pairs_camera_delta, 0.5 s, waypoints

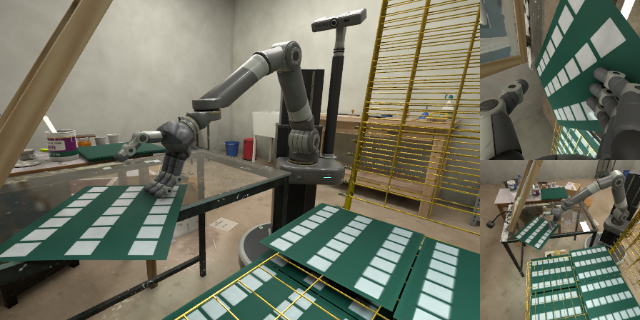R -256 34 634, -55 70 -46, 35 70 62, 111, tips 0 -69 176, 30 66 178, 0 65 178, -30 65 179. Camera 1041, 2 -97 -24

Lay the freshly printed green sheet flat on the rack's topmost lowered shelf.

position x=+0 y=+5 z=-1 rotation rx=-0.2 ry=-0.8 rz=-0.4 grip=+7 thumb thumb_x=+0 thumb_y=+0 thumb_z=+0 index index_x=+0 index_y=+8 index_z=-1 middle middle_x=+0 middle_y=+7 middle_z=-1 ring ring_x=+0 ring_y=+9 ring_z=-2
